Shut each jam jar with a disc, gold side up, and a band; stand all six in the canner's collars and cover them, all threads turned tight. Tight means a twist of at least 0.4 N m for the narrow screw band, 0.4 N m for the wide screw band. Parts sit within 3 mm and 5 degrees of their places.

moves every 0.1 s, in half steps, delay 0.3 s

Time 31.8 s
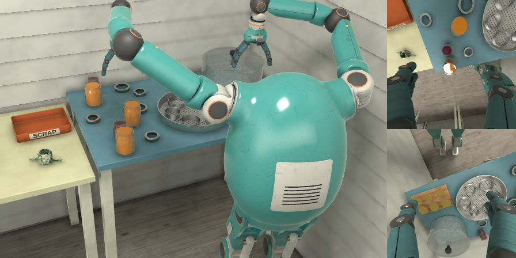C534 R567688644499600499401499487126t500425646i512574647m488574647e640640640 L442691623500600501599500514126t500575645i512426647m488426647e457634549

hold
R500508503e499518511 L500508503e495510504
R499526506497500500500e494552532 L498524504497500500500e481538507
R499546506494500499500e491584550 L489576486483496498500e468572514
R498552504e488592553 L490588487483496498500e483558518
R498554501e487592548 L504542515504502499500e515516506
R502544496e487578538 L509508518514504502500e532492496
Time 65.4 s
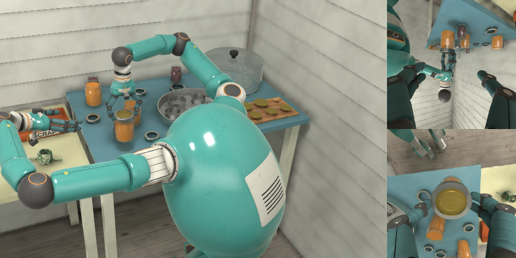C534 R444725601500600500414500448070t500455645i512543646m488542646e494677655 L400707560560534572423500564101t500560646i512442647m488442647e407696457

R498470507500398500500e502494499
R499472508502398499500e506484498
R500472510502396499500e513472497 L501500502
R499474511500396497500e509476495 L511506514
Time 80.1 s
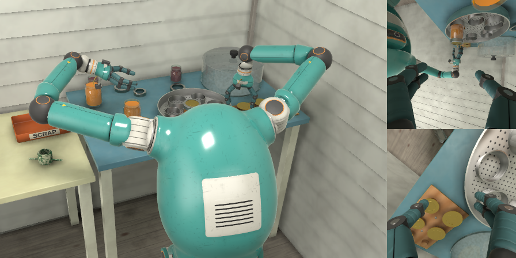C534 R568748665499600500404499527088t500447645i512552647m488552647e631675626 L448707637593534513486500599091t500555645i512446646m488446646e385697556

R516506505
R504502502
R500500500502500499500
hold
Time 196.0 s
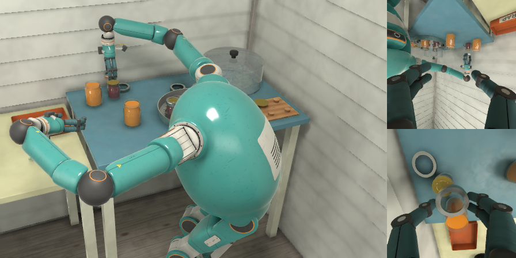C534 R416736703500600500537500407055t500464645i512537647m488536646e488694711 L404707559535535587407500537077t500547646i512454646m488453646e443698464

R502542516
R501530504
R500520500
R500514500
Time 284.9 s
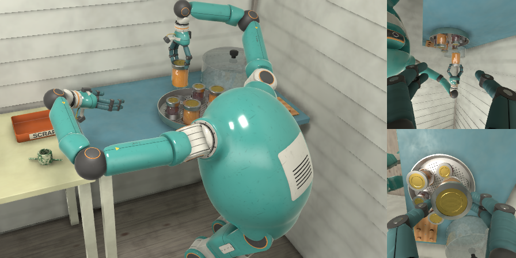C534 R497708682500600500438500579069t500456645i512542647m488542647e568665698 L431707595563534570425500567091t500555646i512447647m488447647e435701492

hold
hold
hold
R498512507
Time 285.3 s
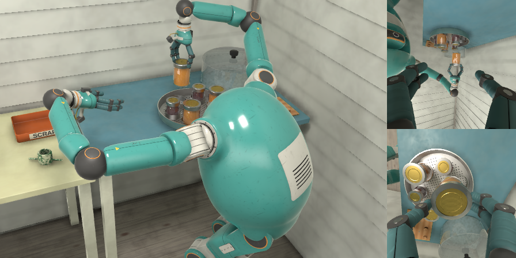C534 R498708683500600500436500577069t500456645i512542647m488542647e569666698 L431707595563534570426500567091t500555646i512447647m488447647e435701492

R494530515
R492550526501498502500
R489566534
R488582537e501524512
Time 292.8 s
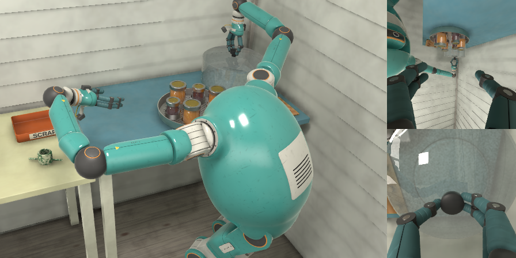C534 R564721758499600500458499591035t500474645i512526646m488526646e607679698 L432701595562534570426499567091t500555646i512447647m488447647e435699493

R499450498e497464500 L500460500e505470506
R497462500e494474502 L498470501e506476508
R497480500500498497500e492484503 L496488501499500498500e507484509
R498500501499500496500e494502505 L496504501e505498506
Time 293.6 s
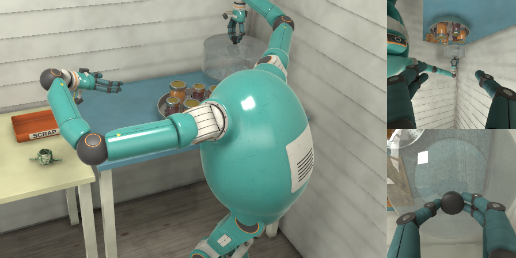C534 R564710758501600500458501591035t500474645i512526646m488526646e605671699 L431690595563534570426501567091t500555646i512447647m488447647e436692496

R500488497
R498474494
R492458486
R483448468
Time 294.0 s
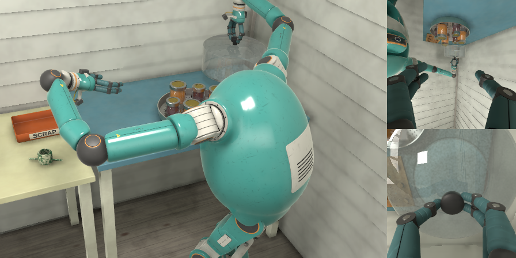C534 R564708758500600500458500591035t500474645i512526646m488526646e605670699 L431690595563534570426500567091t500555646i512447647m488447647e436692496

R471444446
R458446423
R448454406
R443464397
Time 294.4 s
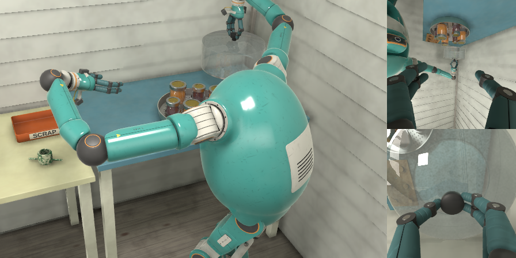C534 R560699751500600500458500591035t500474645i512526646m488526646e605668699 L431690595563534570426500567091t500555646i512447647m488447647e436692496

R441470394
R438476394e488494501
R438480394e480490503
R438478394e471488505
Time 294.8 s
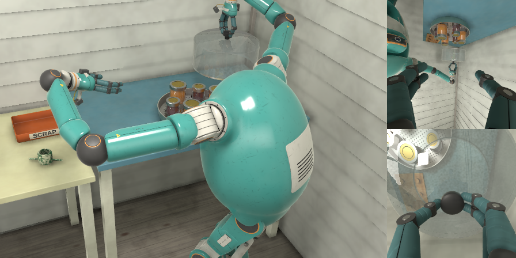C534 R547692730500600501458499591035t500474645i512526646m488526646e606666698 L431689595563534570426500567091t500555646i512447647m488447647e436692496

R438480394e456490509
R439480395e451488508
R444486402e446486506
R452490415e456482501
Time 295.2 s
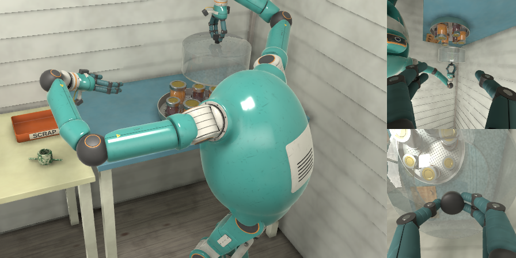C534 R533688707500600501458499591035t500474645i512526646m488526646e599663699 L431689595563534570426500567091t500555646i512447647m488447647e436692496

R461496434e466480499
R473502455e476486498
R484506472
R493504488
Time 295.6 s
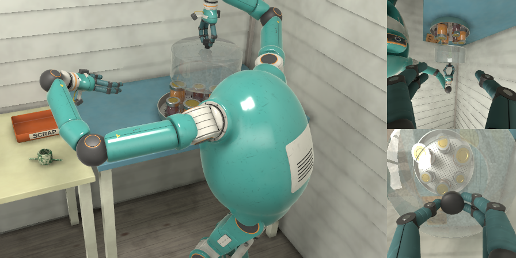C534 R523687689500600500458500591035t500474645i512526646m488526646e589660700 L431690595563534570426500567091t500555646i512447647m488447647e436692496

hold
hold
hold
R489502486
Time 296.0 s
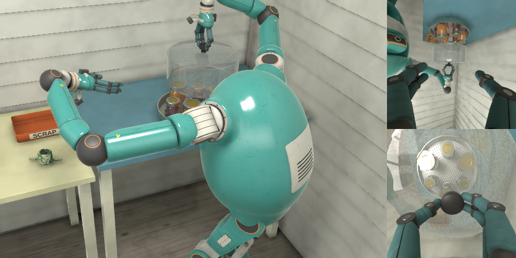C534 R520689685500600500458500591035t500474645i512526646m488526646e587659700 L431689595563534570426500567091t500555646i512447647m488447647e436692496

R480514470
R471534459
R470556458501500502500
R481588472
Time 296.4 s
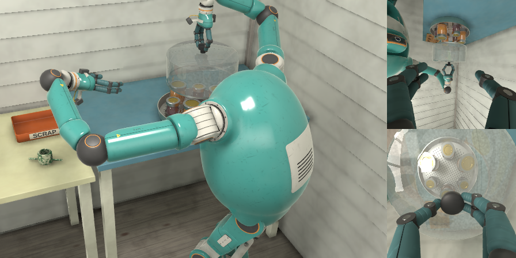C534 R518690682500600500458500591035t500474645i512526646m488526646e585660700 L431689595563534570426500567091t500555646i512447647m488447647e436692496

R493608491
R501600502
R501578502
R500552500e507512502
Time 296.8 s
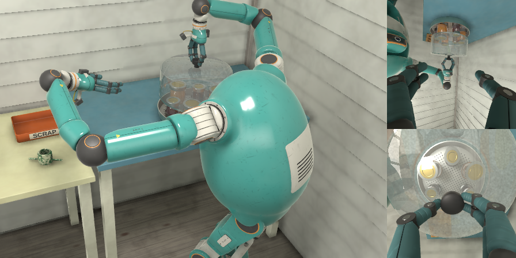C534 R514709676500600501458499591035t500474645i512526646m488526646e582666702 L431690595563534570426500567091t500555646i512447647m488447647e436692496

R500532497
R502516499
R500510500
R500502500
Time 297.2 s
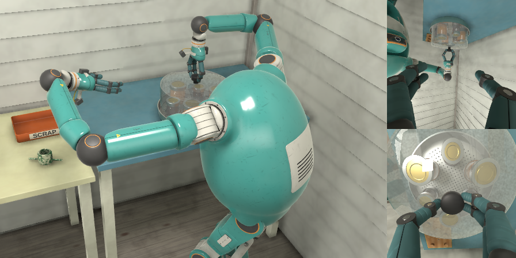C534 R514723676499600500458499591035t500474645i512526646m488526646e583670703 L431689595563534570426500567091t500555646i512447647m488447647e436692496

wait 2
R500500500t500513496i500489497m500489497
Rt500501500i500499500m500499500
R500498500t500499500i500501500m500501500
R500496500t500498500i500503500m500503500
R500486500t500497500i500503500m500503500
R502470499t500492500i500508500m500508500
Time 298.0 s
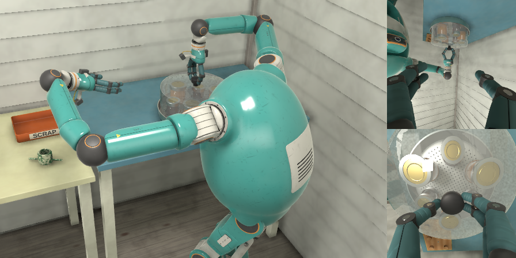C534 R514725676499600500458499591038t500472645i512527647m488527647e584671703 L431689595563534570426500567091t500555646i512447647m488447647e436692496

R505456496t500489500i500510500m500510500
R509448493t500492500m500508500
R520448487
R527456482t500498500
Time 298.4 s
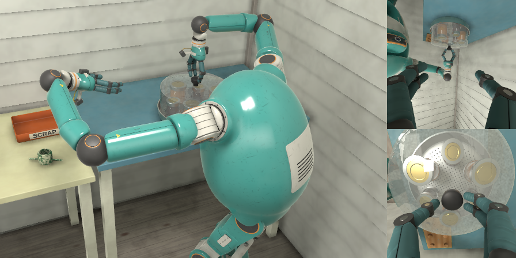C534 R514719676499600500458499591052t500465645i512534647m488534647e584669703 L431689595563534570426500567091t500555646i512447647m488447647e436692496

R525466483
R519478488
R508490494
R502496499
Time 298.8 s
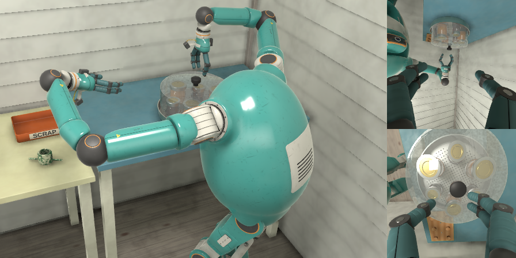C534 R519709673499600501458499591061t500460645i512538647m488538647e586665701 L431689595563534570426500567091t500555646i512447647m488447647e436692496

hold
hold
hold
hold
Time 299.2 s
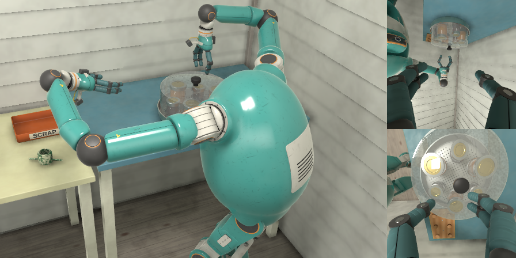C534 R520708672499600500458499591061t500460645i512538647m488539647e587664701 L431689595563534570426500567091t500555646i512447647m488447647e436692496

hold
hold
hold
hold
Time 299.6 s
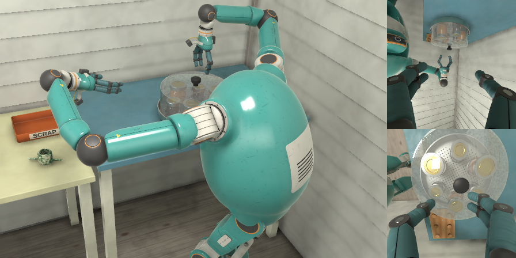C534 R520708672499600500458499591061t500460645i512538647m488539647e587664701 L431689595563534570426500567091t500555646i512447647m488447647e436692496

hold
hold
hold
hold
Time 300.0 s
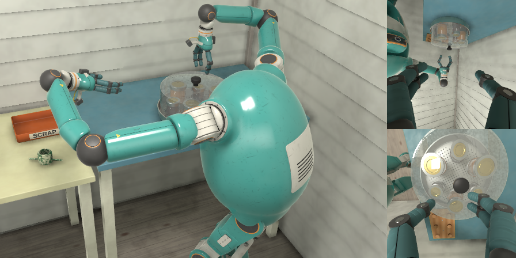C534 R520708672499600500458499591061t500460645i512538647m488539647e587664701 L431689595563534570426500567091t500555646i512447647m488447647e436692496

done
